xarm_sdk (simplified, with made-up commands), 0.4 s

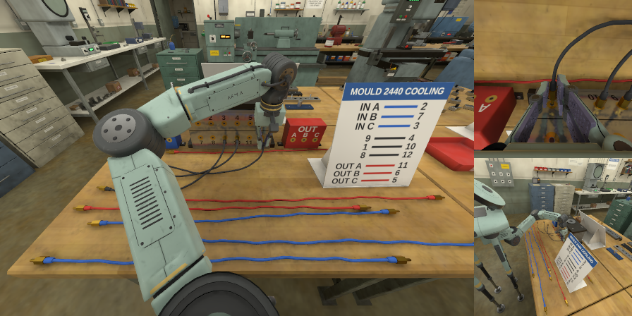R 675 -233 67, 17 -3 -98, 21 98 1, 14. Base. Head -14 41. Camera 238 -21 406, 73 -19 -66, -25 -97 0
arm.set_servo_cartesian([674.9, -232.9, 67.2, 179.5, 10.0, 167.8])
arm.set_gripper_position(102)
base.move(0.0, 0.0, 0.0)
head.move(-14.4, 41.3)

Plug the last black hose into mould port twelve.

arm.set_servo_cartesian([690.8, -236.6, 68.4, 179.4, 10.1, 168.0])
arm.set_gripper_position(0)
base.move(0.1, 0.0, 0.0)
head.move(-14.4, 41.1)
